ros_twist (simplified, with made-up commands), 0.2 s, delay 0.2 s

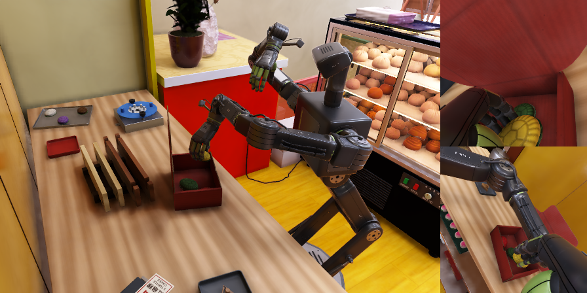R 233 -172 357, 5 4 -100, 66 74 6, 96, tips 15 -12 123, 21 106 124, 4 106 125, -13 107 122, -28 104 102. L 517 -75 114, 0 -1 -100, -82 -57 0, 48, tips 15 -16 124, 20 -79 126, 4 -79 125, -12 -74 122, -28 -76 109. Base. Camera 663 1006 820, -18 -83 -52, -98 19 3

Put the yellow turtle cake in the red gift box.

right_twist: {linear: {x: 0.001, y: 0.002, z: 0.000}, angular: {x: 0.00, y: 0.00, z: 0.00}}
right_gripper: {position: 0.096}
right_thumb: {thumb_x: 0.000, thumb_y: 0.000, thumb_z: 0.000}
right_index: {index_x: 0.000, index_y: 0.000, index_z: 0.000}
right_middle: {middle_x: 0.000, middle_y: 0.000, middle_z: 0.000}
right_ring: {ring_x: 0.000, ring_y: 0.000, ring_z: 0.000}
right_little: {little_x: 0.000, little_y: 0.000, little_z: 0.000}
left_twist: {linear: {x: 0.006, y: 0.003, z: -0.118}, angular: {x: 0.00, y: 0.01, z: -0.02}}
left_gripper: {position: 0.033}
left_thumb: {thumb_x: 0.000, thumb_y: 0.000, thumb_z: 0.000}
left_index: {index_x: 0.000, index_y: 0.000, index_z: 0.000}
left_middle: {middle_x: 0.000, middle_y: 0.000, middle_z: 0.000}
left_ring: {ring_x: 0.000, ring_y: 0.000, ring_z: 0.000}
left_little: {little_x: 0.000, little_y: 0.000, little_z: 0.000}
cmd_vel: {linear: {x: 0.000, y: 0.000}, angular: {z: 0.00}}
